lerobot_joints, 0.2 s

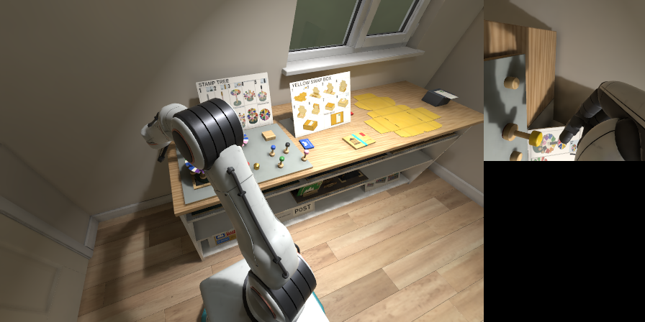R joints -16 31 95 -99 54 34, 778 -14 117, 14 -81 -57, 99 17 0, 22, tips 21 36 177, 21 97 179, 9 61 105, -14 57 94, -30 55 85. Torso joints 400. Camera 14 122 688, 62 -31 -72, -44 -90 0
{"j1.pos": -16.0, "j2.pos": 31.1, "j3.pos": 94.5, "j4.pos": -99.4, "j5.pos": 53.5, "j6.pos": 33.6, "grip.pos": 16, "thumb_x.pos": 21.3, "thumb_y.pos": 36.5, "thumb_z.pos": 176.8, "index_x.pos": 21.2, "index_y.pos": 97.4, "index_z.pos": 178.6, "middle_x.pos": 9.1, "middle_y.pos": 61.3, "middle_z.pos": 104.8, "ring_x.pos": -13.8, "ring_y.pos": 56.9, "ring_z.pos": 93.6, "little_x.pos": -30.0, "little_y.pos": 55.5, "little_z.pos": 84.7, "t1.pos": 400.5}

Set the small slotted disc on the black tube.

{"j1.pos": -11.1, "j2.pos": 28.3, "j3.pos": 95.5, "j4.pos": -92.0, "j5.pos": 48.8, "j6.pos": 33.6, "grip.pos": 16, "thumb_x.pos": 21.9, "thumb_y.pos": 36.2, "thumb_z.pos": 176.8, "index_x.pos": 21.1, "index_y.pos": 96.8, "index_z.pos": 178.5, "middle_x.pos": 8.9, "middle_y.pos": 61.5, "middle_z.pos": 105.2, "ring_x.pos": -14.0, "ring_y.pos": 57.0, "ring_z.pos": 93.5, "little_x.pos": -29.5, "little_y.pos": 55.5, "little_z.pos": 84.7, "t1.pos": 400.5}
